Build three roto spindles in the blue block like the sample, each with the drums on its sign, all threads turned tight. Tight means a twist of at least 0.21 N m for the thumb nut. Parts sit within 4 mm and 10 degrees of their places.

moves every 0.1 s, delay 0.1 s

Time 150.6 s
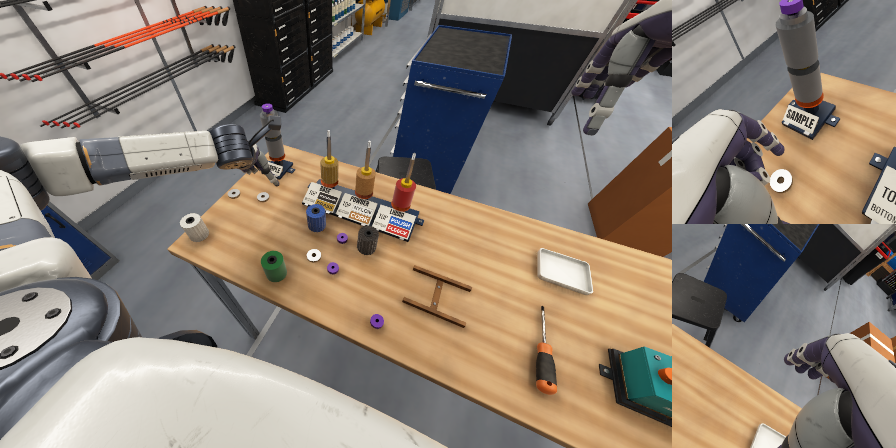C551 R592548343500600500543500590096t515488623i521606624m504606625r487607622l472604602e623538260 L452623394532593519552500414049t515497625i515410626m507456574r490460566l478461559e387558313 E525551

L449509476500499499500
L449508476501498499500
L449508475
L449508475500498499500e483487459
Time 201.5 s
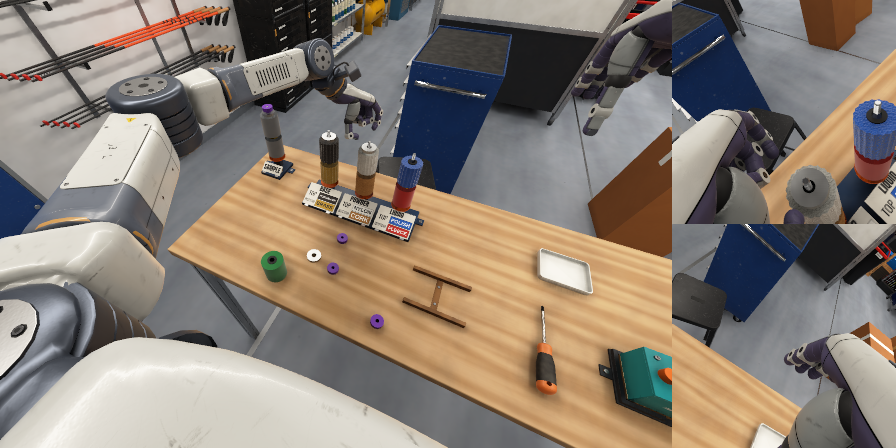C551 R592548343500600500543500590096t515488623i521606624m504606625r487607622l472604602e623538259 L521598406520595476424500435033t516486609i515420610m506457574r490460566l479461559e436553343 E525551

L500482501
L500492500
L500499500
hold
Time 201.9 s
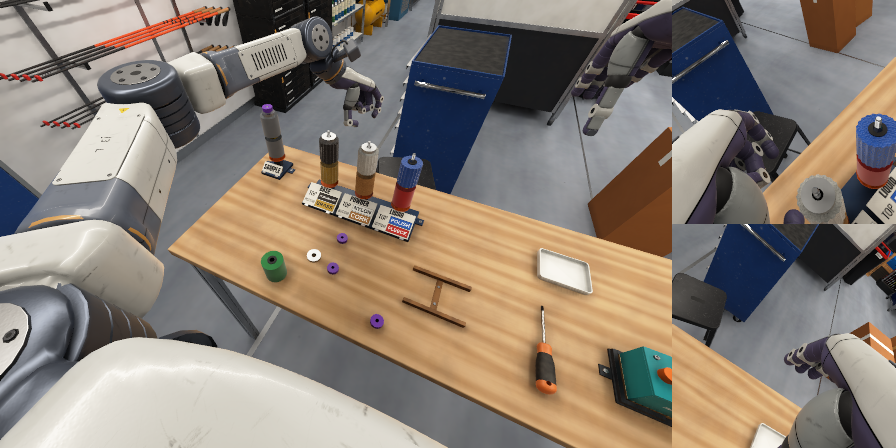C551 R592548343500600500543500590096t515488623i521606624m504606625r487607622l472604602e623538260 L520592407520595476424500435033t516486609i515420610m506457574r490460566l479461559e437549343 E525551

hold
B500500498
B500501490
B500503480
B500504469
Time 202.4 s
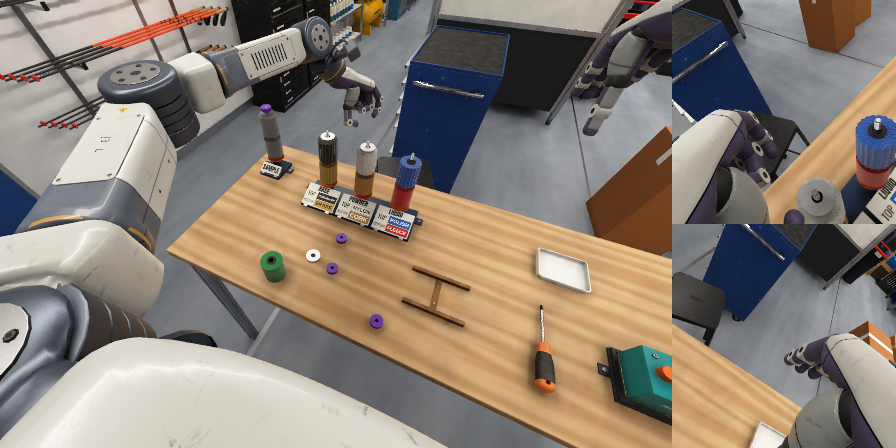C551 R592548343500600500543500590096t515488623i521606624m504606625r487607622l472604602e623538260 L520592407520595476424500435033t516486609i515420610m506457574r490460566l479461559e437549343 E525551

B500505459
B500506449
B499507441
B498508435
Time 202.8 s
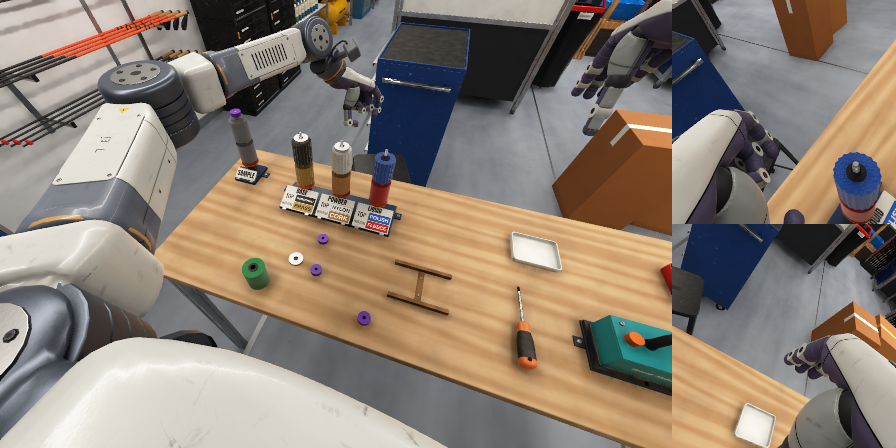C551 R592548343500600500543500590096t515488623i521606624m504606625r487607622l472604602e623538259 L520592407520595476424500435033t516486609i515420610m506457574r490460566l479461559e437549343 E525551

B499510429
B498510425
B497510422
B497510421
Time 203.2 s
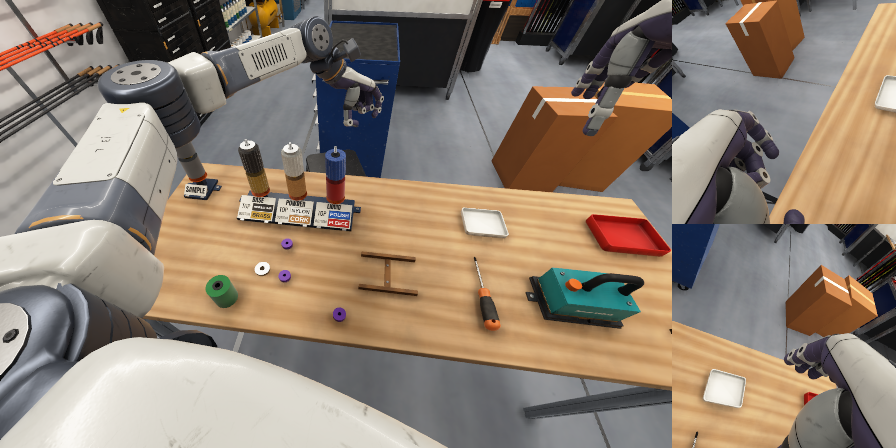C551 R592548343500600500543500590096t515488623i521606624m504606625r487607622l472604602e623538259 L520592407520595476424499435033t516486609i515420610m506457574r490460566l479461559e437548343 E525551

B496509421
B495509423
B495508426
B495507431
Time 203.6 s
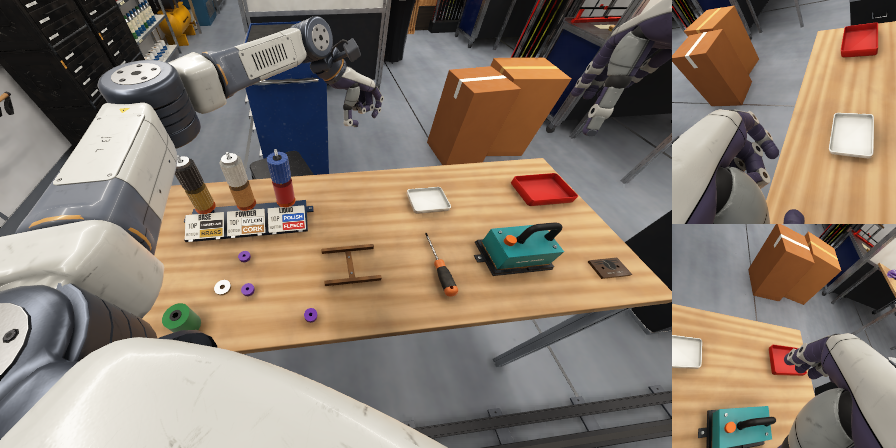C551 R592548343500600500543500590096t515488623i521606624m504606625r487607622l472604602e623538259 L520592407520595476424499435033t516486609i515420610m506457574r490460566l479461559e437548343 E525551

B495507437
B496506445
B496504452
B497503462
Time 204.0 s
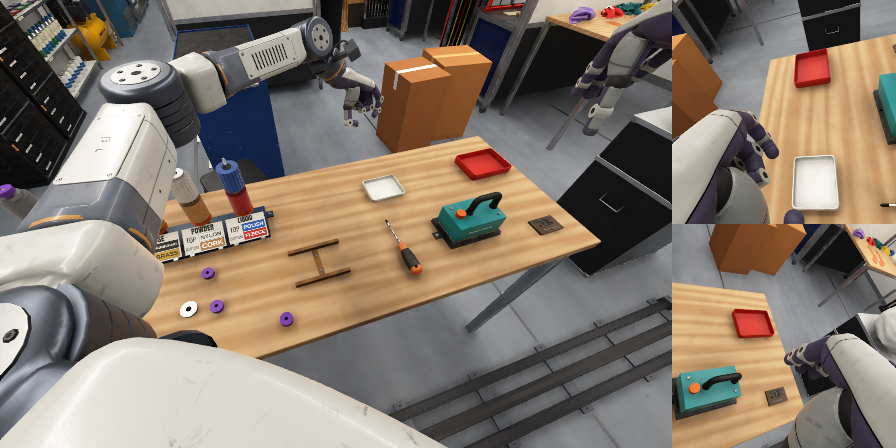C551 R592548343500600500543500590096t515488623i521606624m504606625r487607622l472604602e623538260 L520592407520595476424499435033t516486609i515420610m506457574r490460566l479461559e437548343 E525551

B498503472
B498501483
B499500493
hold
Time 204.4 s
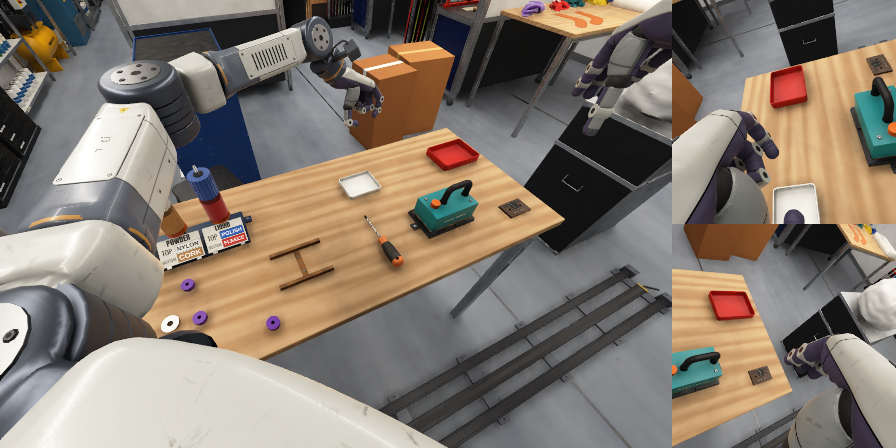C551 R592548343500600500543500590096t515488623i521606624m504606625r487607622l472604602e623538260 L520592407520595476424499435033t516486609i515420610m506457574r490460566l479461559e436548343 E525551

hold
hold
hold
hold
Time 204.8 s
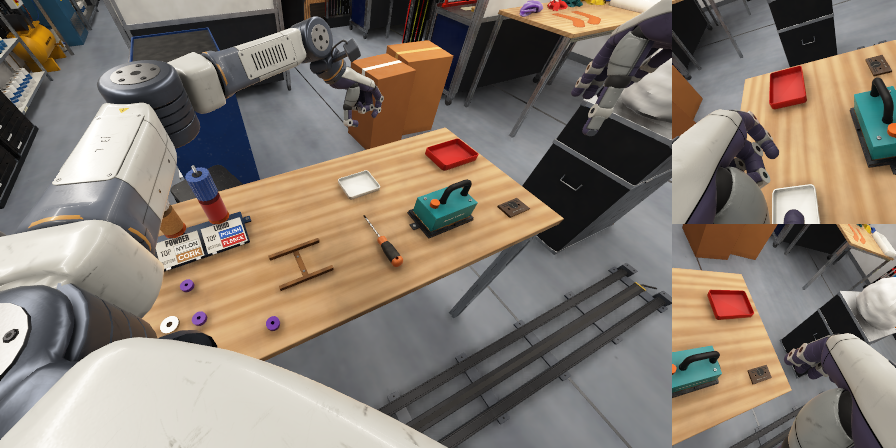C551 R592548343500600500543500590096t515488623i521606624m504606625r487607622l472604602e623538259 L520592407520595476424500435033t516486609i515420610m506457574r490460566l479461559e437548343 E525551

E508500
E530499
E563498
E596497
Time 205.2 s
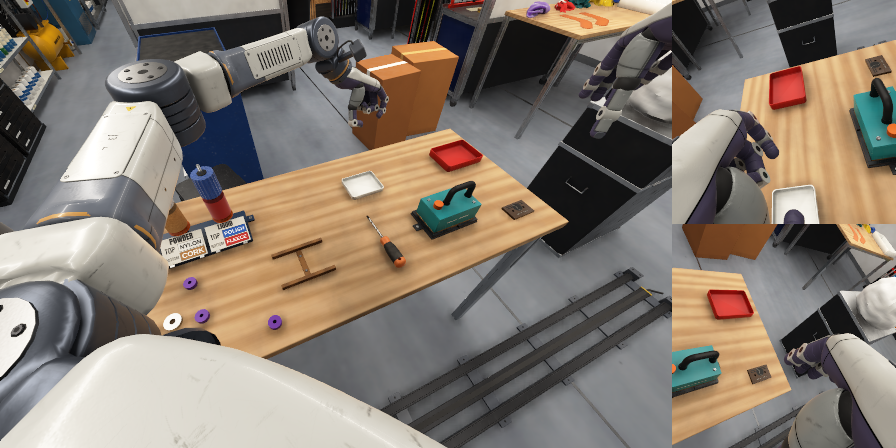C551 R594548342500600500544500590096t515488623i521606624m504606625r487607622l472604602e624538258 L523592407520595476423500436033t516486609i515420610m506457574r490460566l479461559e438549344 E526551

E621497
E634496
E631496
E613497
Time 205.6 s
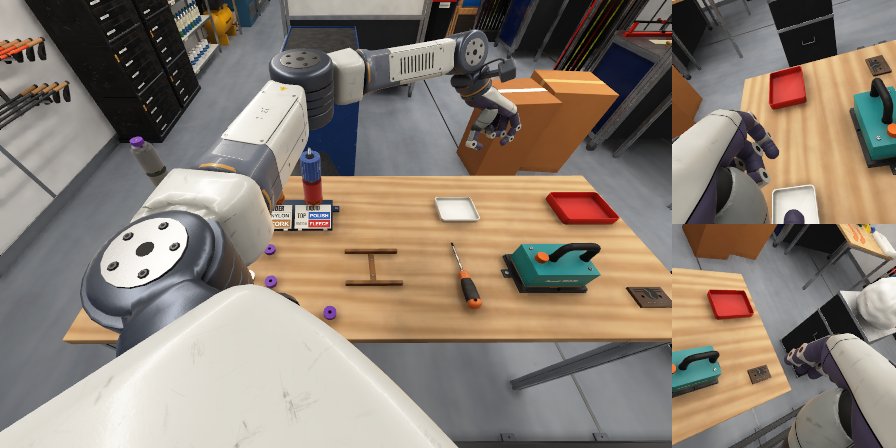C551 R635549286500600500581500559096t515488623i521606624m504606625r487607622l472604602e622538198 L602592376506595470402500479033t516486609i515420610m506457574r490460566l479461559e498549360 E554550

E582498
hold
hold
hold
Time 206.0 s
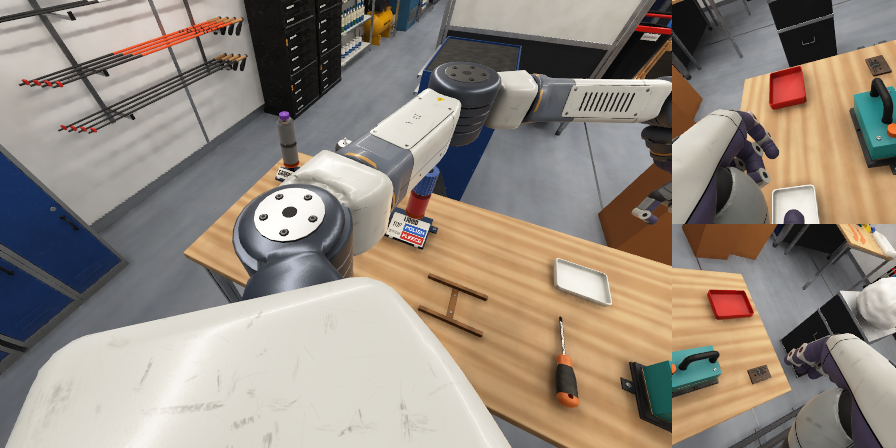C550 R646549228500600500598500522096t515488623i521606624m504606625r487607622l472604602e599539152 L652592324494595470402500519033t516486609i515420610m506457574r490460566l479461559e550549351 E577549

hold
hold
hold
hold
L493503502
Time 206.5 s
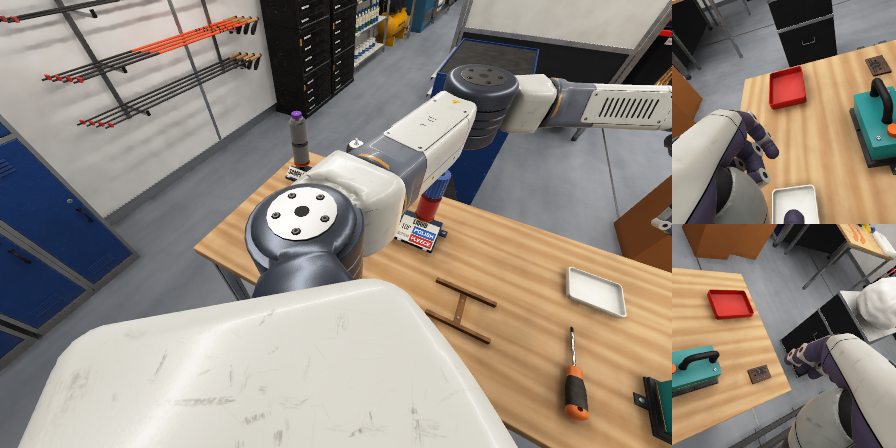C550 R645549225500600500598500520096t515488623i521606624m504606625r487607622l472604602e597539150 L654592320493595470402500522033t516486609i515420610m506457574r490460566l479461559e553549349 E579549

L484506504500499500500
L470511509
L457515512500498500500
L450518514500498500500
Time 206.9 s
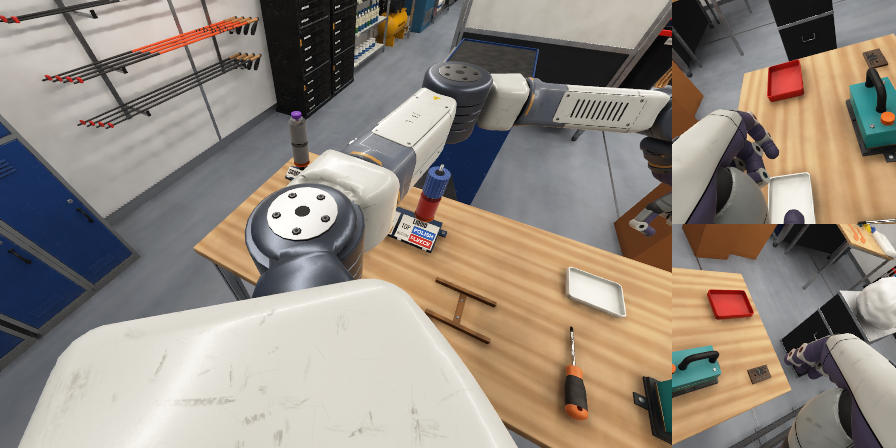C550 R645549225500600500598500520096t515488623i521606624m504606625r487607622l472604602e597539150 L645596323493595470402500521033t516486609i515420610m506457574r490460566l479461559e546550355 E579549

L448519514499498500500e450503526
L448520513499498500500
L449519513500498500500
L448520513500498501500
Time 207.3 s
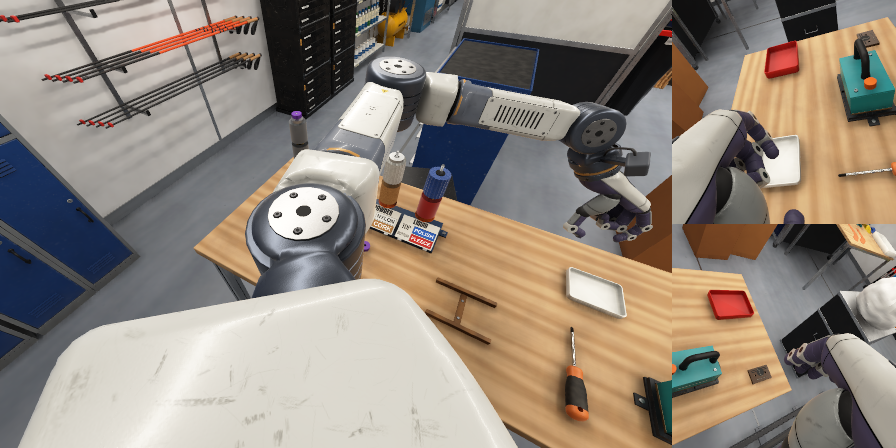C550 R645549225500600500598500520096t515488623i521606624m504606625r487607622l472604602e597539150 L623604328495595470401500517033t516486609i515420610m506457574r490460566l479461559e525552366 E579549

L449519513500498501500
L449520514500498501500
L449519514500498500500
L449519513500498500500
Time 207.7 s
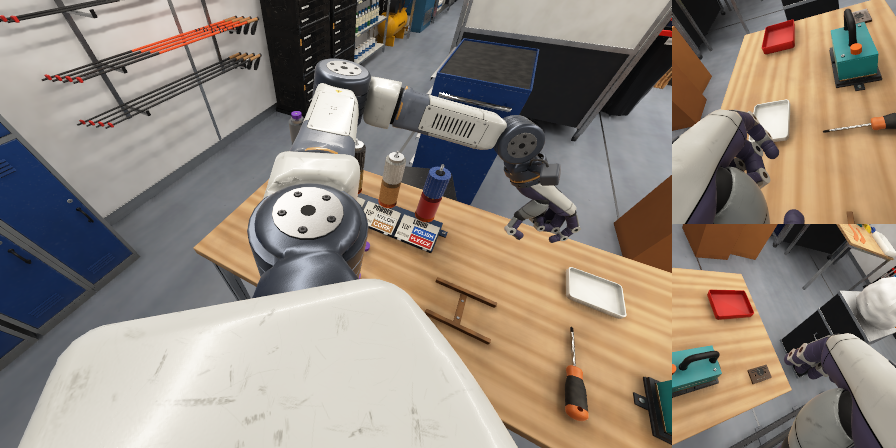C550 R645549225500600500598500520096t515488623i521606624m504606625r487607622l472604602e597539150 L601612334496595470401500514033t516486609i515420610m506457574r490460566l479461559e503554371 E579549

L448519513499498500500
L448520513499498501500
L448520514500498501500
Re500500500 L449519514500498500500e452497488
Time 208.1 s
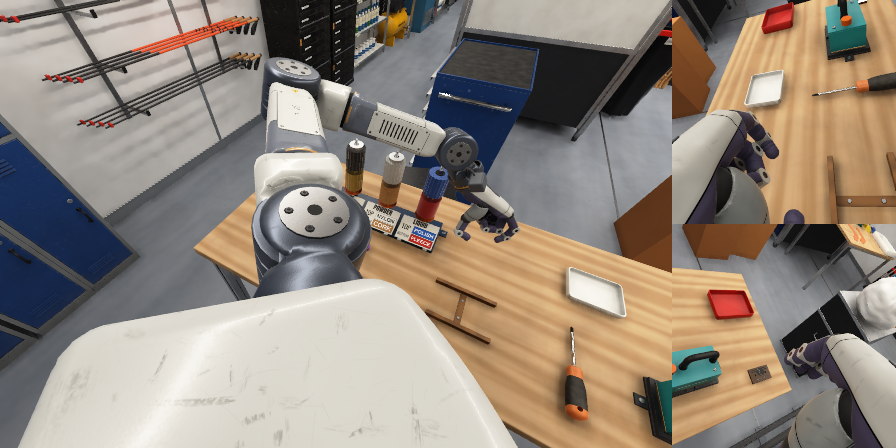C550 R645549225500600500598500520096t515488623i521606624m504606625r487607622l472604602e597539150 L579621340497595469401500510033t516486609i515420610m506457574r490460566l479461559e481554371 E579549

L449519513500497500500e453498485
L449519513e455498484
L448520513500498501500
L449519514500498500500
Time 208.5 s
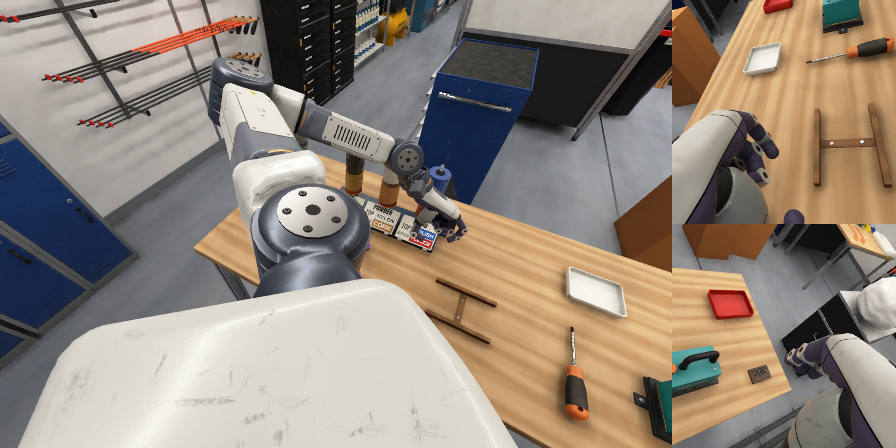C550 R645549225500600500598500520096t515488623i521606624m504606625r487607622l472604602e597539150 L560628345498595469400500507033t516486609i515420610m506457574r490460566l479461559e461552364 E579549

L449519514500498500500
L449519514500498500500
L449520513500498500500
L449520514500498500500e466511470
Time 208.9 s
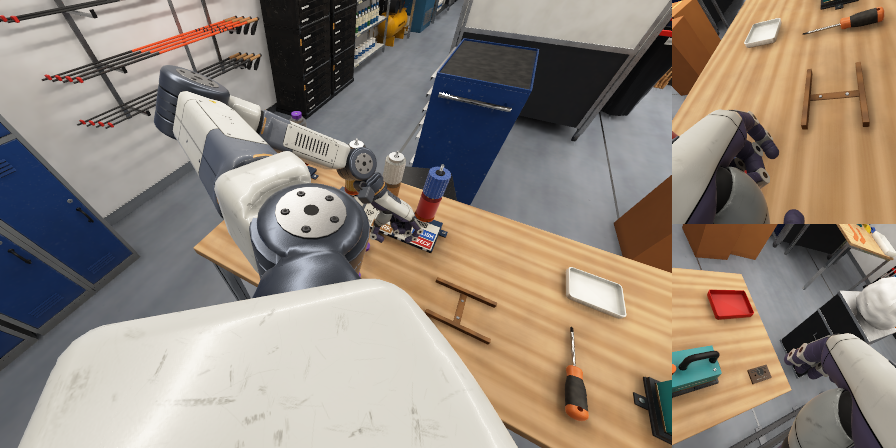C550 R645549225500600500598500520096t515488623i521606624m504606625r487607622l472604602e597539150 L535637352499595469400501503033t516486609i515420610m506457574r490460566l479461559e444552355 E579549

L449519513500498501500
L449519514500498501500
L451519513500498500500
L458518510500498500500
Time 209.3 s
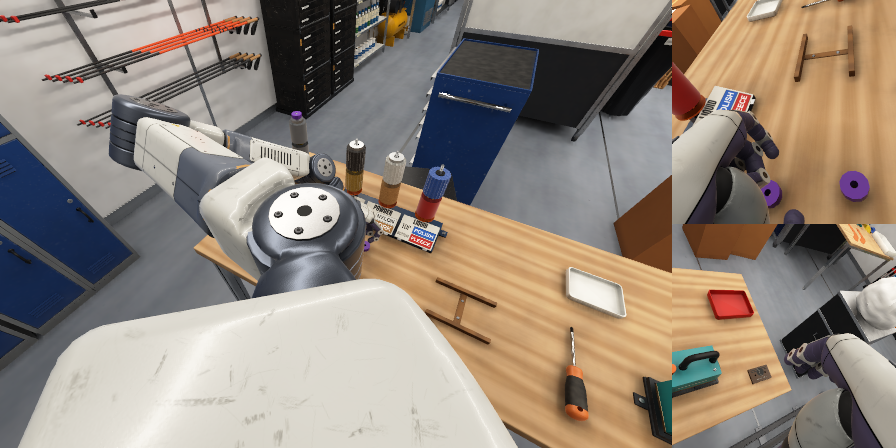C550 R645549225500600500598500520096t515488623i521606624m504606625r487607622l472604602e597539150 L513645357500595469400500500033t516486609i515420610m506457574r490460566l479461559e431556342 E579549

L468516506
L482511502
L493507500
hold
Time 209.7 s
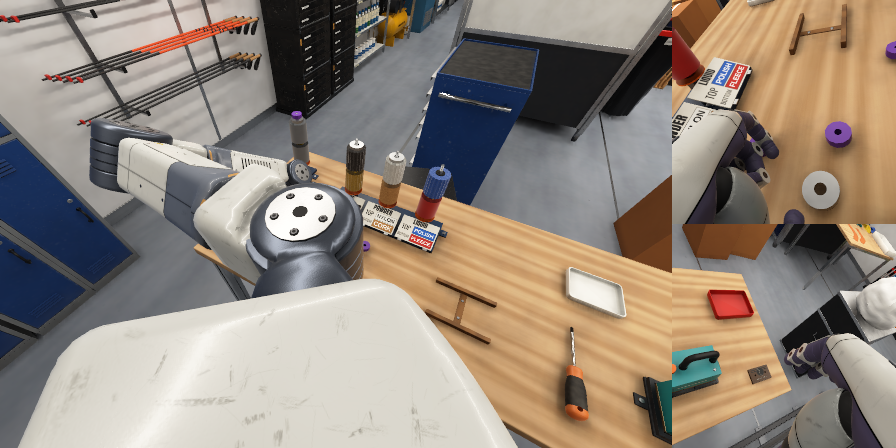C550 R645549225500600500598500520096t515488623i521606624m504606625r487607622l472604602e597539150 L502651359501595469400501499033t516486609i515420610m506457574r490460566l479461559e426561334 E579549

L500501500
hold
hold
L500508493500499500500
L501517487
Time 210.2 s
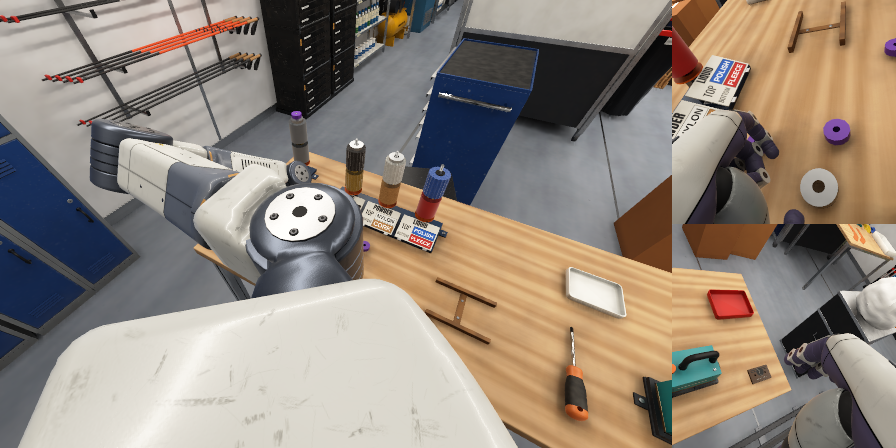C550 R645549225500600500598500520096t515488623i521606624m504606625r487607622l472604602e597539150 L502652359501595469400500499033t516486609i515420610m506457574r490460566l479461559e425561334 E579549

L501522485
L500523486
L500518490
L499512495
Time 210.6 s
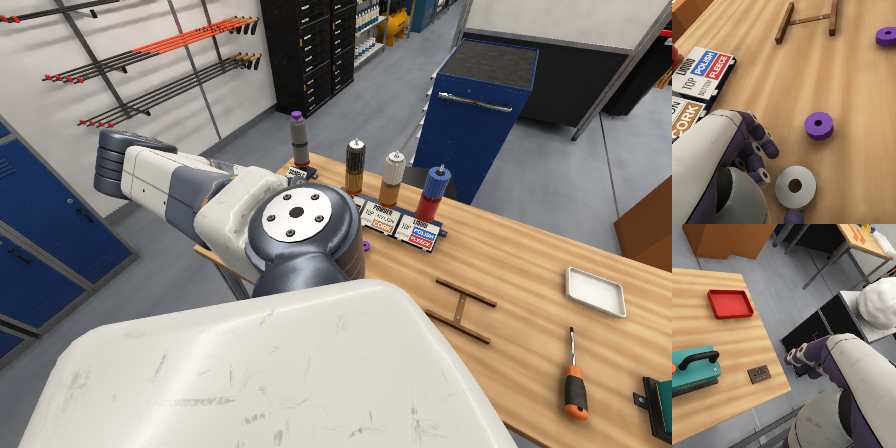C550 R645549225500600500598500520096t515488623i521606624m504606625r487607622l472604602e597539150 L502660353501595469400500498033t516486609i515420610m506457574r490460566l479461559e425565334 E579549

L499506498
hold
hold
L500502500
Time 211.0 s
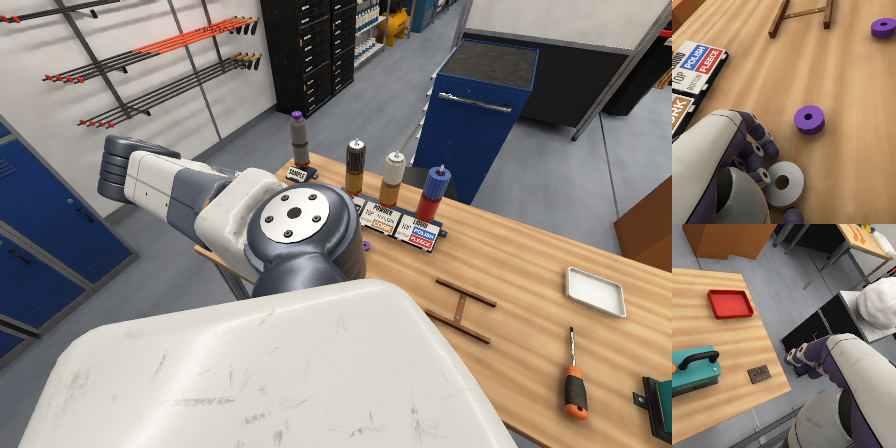C550 R645549225500600500598500520096t515488623i521606624m504606625r487607622l472604602e597539150 L502663352501595469400500498032t516485608i515420610m506457574r490460566l479461559e426567334 E579549

Lt501496498i501505498
Lt501495498
hold
Lt500495500i500505500
Lt500496500i501505500
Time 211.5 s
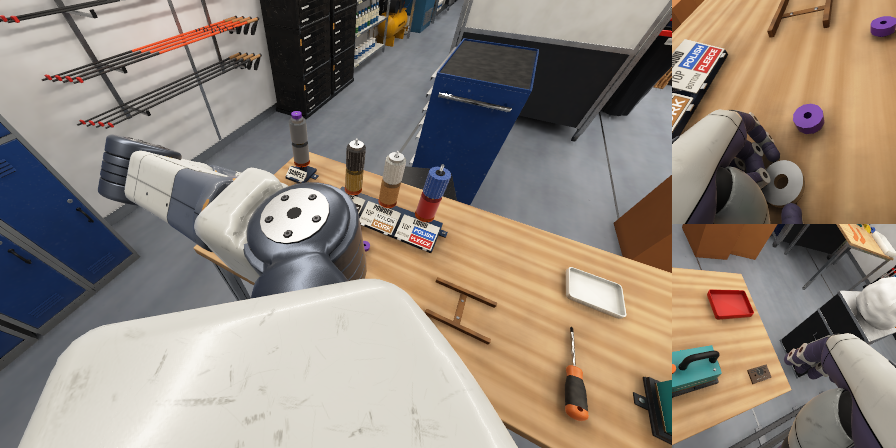C550 R645549225500600500598500520096t515488623i521606624m504606625r487607622l472604602e597539150 L502664352501595469400500498026t517481607i516425608m506457574r490460566l479461559e426567333 E579549

Li501505500
Lt500502499i500501499
Lt500499499i500503499m500500499r500500499l500500499
Lt500496499i501505498m500500497r500500497l500500497
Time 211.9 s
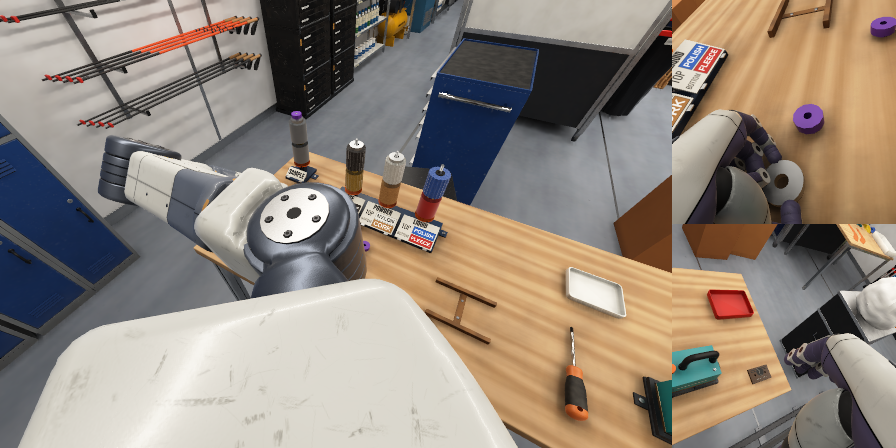C550 R645549225500600500598500520096t515488623i521606624m504606625r487607622l472604602e597539150 L502664352501595469400500498022t517480607i517428608m506457574r490460566l479461559e426567333 E579549

Lt500494499l501500497
Li501506498m500500497r500500497
L500496500t501493498m500500497r500500497l501499498
L501490500i501506498m500500497l501500498
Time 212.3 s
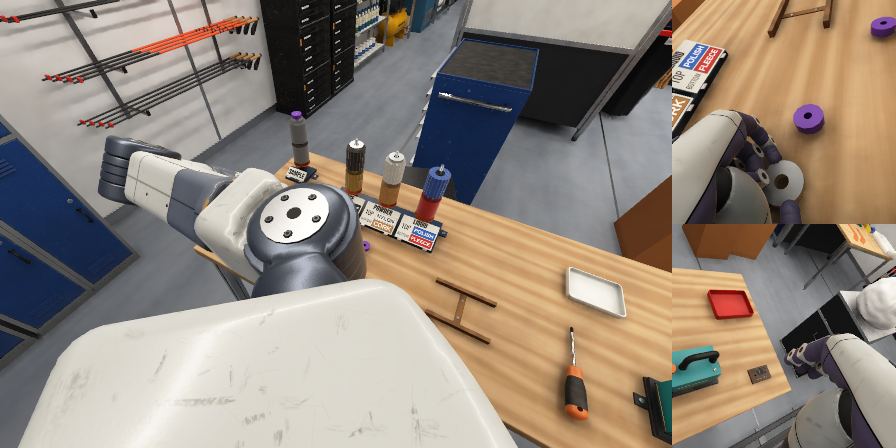C550 R645549225500600500598500520096t515488623i521606624m504606625r487607622l472604602e597539150 L502663352501595469400500498021t516479606i517429607m506457571r490460563l479461557e426567333 E579549

L504478503500498500500m500500497r500500497l500500498
L508466506500496500500i501507498m500500497r500500497l500500498
L515456510500493500500
L521453514500491500500m500500497r500499497l500499498
